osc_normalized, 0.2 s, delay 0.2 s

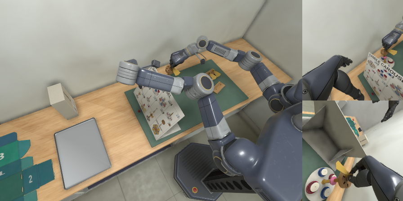R 667 -36 231, 34 5 -94, 13 99 10, 0, tips 16 40 125, 17 55 126, 6 45 63, -10 43 56, -22 42 51. L 601 290 418, 2 -23 -97, -93 35 -10, 96, tips 15 12 123, 21 -106 124, 4 -106 125, -13 -107 122, -28 -104 102. Base. Camera 198 537 981, 39 -33 -86, -60 -80 4

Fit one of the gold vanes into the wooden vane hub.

[-0.002, 0.003, -0.017, 0.000, 0.000, 0.000, 1.00, 0.000, 0.000, 0.000, 0.000, 0.000, 0.000, 0.000, 0.000, 0.000, 0.000, 0.000, 0.000, 0.000, 0.000, 0.000, 0.000, 0.000, 0.000, 0.000, 0.000, 0.000, -1.00, 0.000, 0.000, 0.000, 0.000, 0.000, 0.000, 0.000, 0.000, 0.000, 0.000, 0.000, 0.000, 0.000, 0.000, 0.000, 0.000, 0.000, 0.000]
